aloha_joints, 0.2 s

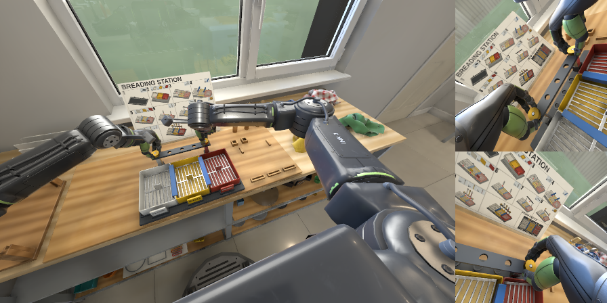R joints 83 27 -89 97 47 -87 89, 557 -94 925, 1 1 -100, 95 -30 0, 19, tips 17 30 124, 24 61 125, 8 66 125, -10 43 56, -22 42 51. L joints 78 39 -80 98 60 -62 36, 556 103 926, 0 0 -100, -89 45 0, 19, tips 15 -29 124, 24 -64 125, 4 -62 125, -10 -43 56, -22 -42 51. Torso joints 402. Base. Camera 98 -27 1369, 62 -23 -75, -35 -94 0
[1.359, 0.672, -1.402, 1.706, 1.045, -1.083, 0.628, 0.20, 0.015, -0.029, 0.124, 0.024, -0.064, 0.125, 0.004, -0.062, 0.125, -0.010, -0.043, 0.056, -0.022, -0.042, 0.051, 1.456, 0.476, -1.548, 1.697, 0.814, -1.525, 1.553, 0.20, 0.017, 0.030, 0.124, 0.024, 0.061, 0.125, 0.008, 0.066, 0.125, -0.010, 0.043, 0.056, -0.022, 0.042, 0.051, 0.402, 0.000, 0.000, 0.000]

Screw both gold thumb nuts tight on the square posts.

[1.359, 0.674, -1.402, 1.704, 1.055, -1.078, 0.612, 0.05, 0.012, -0.038, 0.121, 0.023, -0.058, 0.123, 0.005, -0.057, 0.123, -0.010, -0.043, 0.056, -0.021, -0.041, 0.052, 1.456, 0.473, -1.548, 1.696, 0.814, -1.531, 1.560, 0.05, 0.019, 0.040, 0.121, 0.023, 0.057, 0.124, 0.007, 0.060, 0.123, -0.010, 0.044, 0.055, -0.021, 0.041, 0.052, 0.402, 0.000, 0.000, 0.000]
